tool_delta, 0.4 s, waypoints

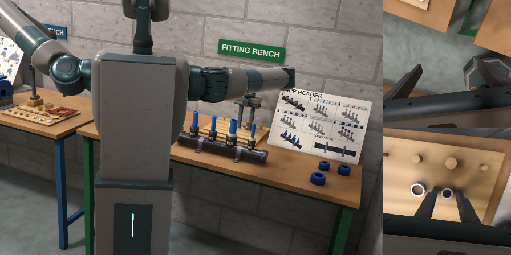R 335 690 1912, 0 100 0, 89 0 -46, 46. L -620 538 1746, 0 100 0, 100 0 6, 128. Base. Camera 717, 3 35 94, 100 -8 0

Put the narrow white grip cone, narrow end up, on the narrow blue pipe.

R500500501500500500477 L500500500 B500500500
